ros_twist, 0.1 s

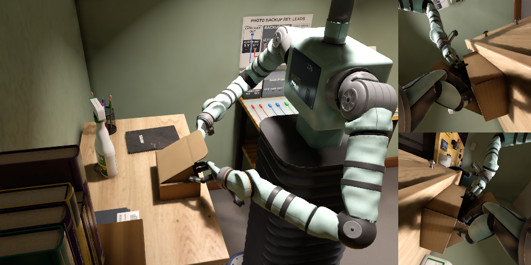R 428 -90 82, 89 22 -41, -14 97 21, 1, tips 11 33 102, 17 46 104, 3 49 104. L 427 79 81, 89 -20 -41, 13 97 -21, 1, tips 11 -34 102, 18 -46 104, 3 -49 104. Base. Camera 549 881 773, -15 -83 -54, -98 17 1

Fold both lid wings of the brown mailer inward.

right_twist: {linear: {x: 0.000, y: 0.000, z: 0.000}, angular: {x: 0.00, y: 0.00, z: 0.00}}
right_gripper: {position: 0.006}
right_thumb: {thumb_x: 0.004, thumb_y: -0.031, thumb_z: 0.001}
right_index: {index_x: -0.001, index_y: 0.027, index_z: 0.001}
right_middle: {middle_x: 0.001, middle_y: 0.025, middle_z: 0.001}
left_twist: {linear: {x: 0.000, y: 0.000, z: 0.000}, angular: {x: 0.00, y: 0.00, z: 0.00}}
left_gripper: {position: 0.006}
left_thumb: {thumb_x: 0.004, thumb_y: 0.031, thumb_z: 0.001}
left_index: {index_x: -0.001, index_y: -0.027, index_z: 0.000}
left_middle: {middle_x: 0.001, middle_y: -0.025, middle_z: 0.000}
cmd_vel: {linear: {x: 0.000, y: 0.000}, angular: {z: 0.00}}
